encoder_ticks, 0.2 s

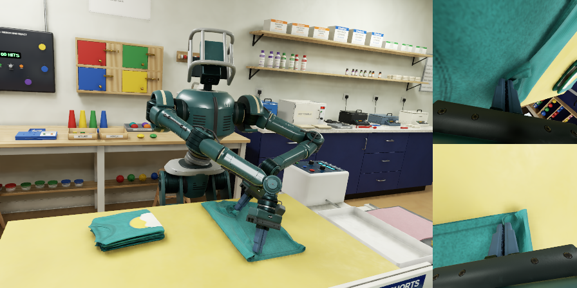R joints 79 -16 -117 31 -104 72 -131, 615 -6 823, 33 -34 -88, 6 -92 38, 3. L joints 65 50 -96 119 -100 44 -103, 332 60 826, -5 -58 -81, 24 -79 56, 3. Torso joints 395. Base. Camera 1376 -496 1368, -90 37 -23, 37 93 8
2952,1868,720,2403,861,2873,560,3,2784,2616,950,3402,915,2545,879,3,395,0,0,2048

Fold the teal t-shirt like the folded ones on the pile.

2956,1881,718,2422,859,2871,568,0,2780,2599,950,3397,899,2544,898,1,395,0,0,2048
